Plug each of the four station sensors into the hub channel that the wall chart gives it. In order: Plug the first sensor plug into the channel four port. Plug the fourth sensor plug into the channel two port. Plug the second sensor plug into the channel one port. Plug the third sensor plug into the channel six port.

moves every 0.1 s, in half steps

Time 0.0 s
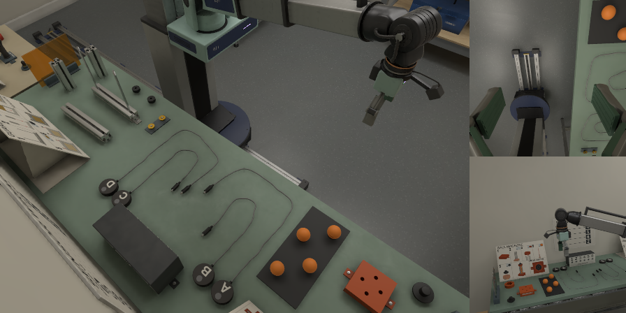C554 R585652395500600500434500425096e572603414

hold
R492502501500504500500
R478504498500508500492
R452508498500518500500
R426512495500528500485
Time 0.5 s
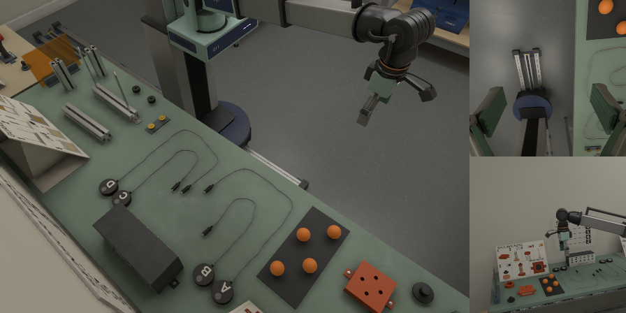C554 R581653394500600500429500429086e570604414

R403514495500538500500
R391516497500544500494
R383518496500546500500
R381520495500548500493
R379524495500548500500
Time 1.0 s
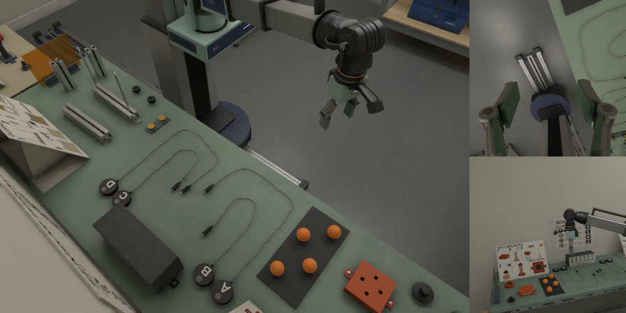C554 R558657393500600500411500455067e549607415

R381526495500548500494
R383530496500548500500
R387534494500548502493
R389538495500548502500
R391542495500548502497
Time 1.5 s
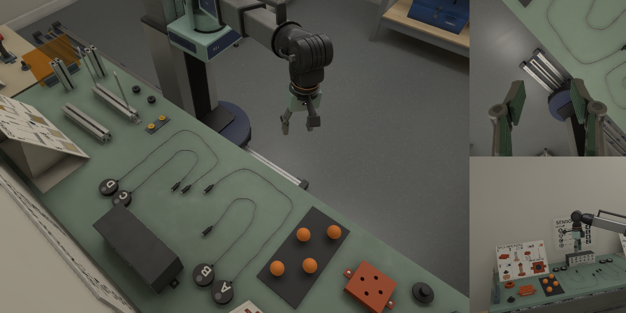C554 R534664393500600500401500488051e528613415

R391550495500546500500
R387558494500544500497
R385566496500542500500
R385572496500540500497
R387578496500540500500
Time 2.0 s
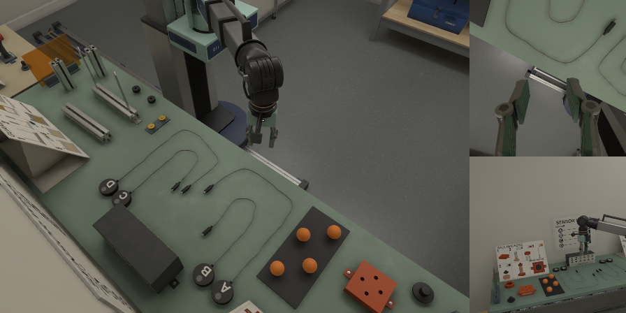C554 R510677392501600500402501519044e507624415

R389586495500540500497
R393590496500540502500
R397596496500538502497
R401598497500538502500
R403600497500538500497
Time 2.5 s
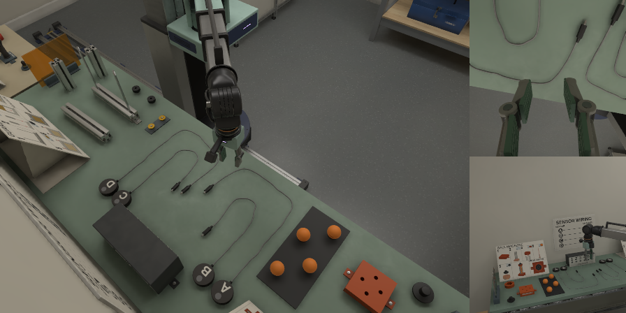C554 R489696391500600500411500546035e487641415

R405596496500538500500
R409592496500536500500
R423578497500530500500
R440562498500522502500
R464538498500514502500
